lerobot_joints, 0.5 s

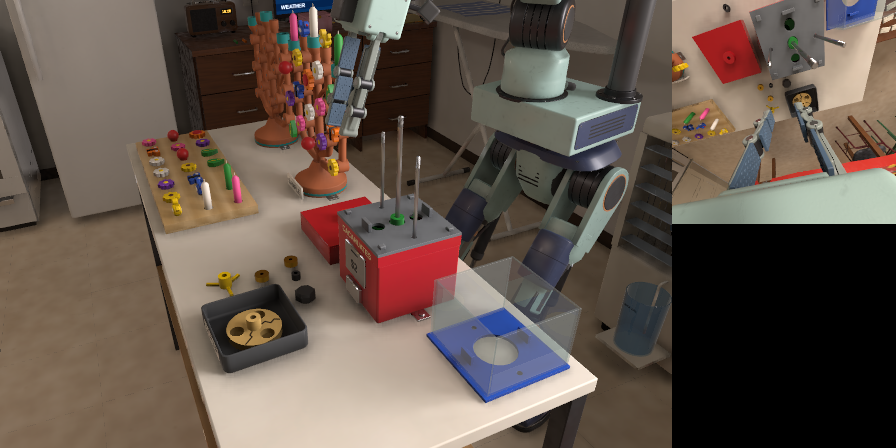R joints -23 22 -11 90 -3 52 24, 599 117 299, 29 -4 -96, 16 99 1, 38. Torso joints 309. Base. Camera 1033 771 578, -46 -73 -51, -84 55 -3
{"j1.pos": -23.1, "j2.pos": 22.3, "j3.pos": -11.0, "j4.pos": 89.7, "j5.pos": -2.7, "j6.pos": 52.3, "j7.pos": 24.1, "grip.pos": 28, "t1.pos": 308.6, "forward.pos": 0.0, "left.pos": 0.0, "turn_left.pos": 0.0}

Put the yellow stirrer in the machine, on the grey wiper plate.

{"j1.pos": -15.8, "j2.pos": 35.1, "j3.pos": -10.1, "j4.pos": 87.4, "j5.pos": -0.5, "j6.pos": 37.1, "j7.pos": 18.2, "grip.pos": 28, "t1.pos": 308.6, "forward.pos": -0.2, "left.pos": 0.0, "turn_left.pos": 0.0}
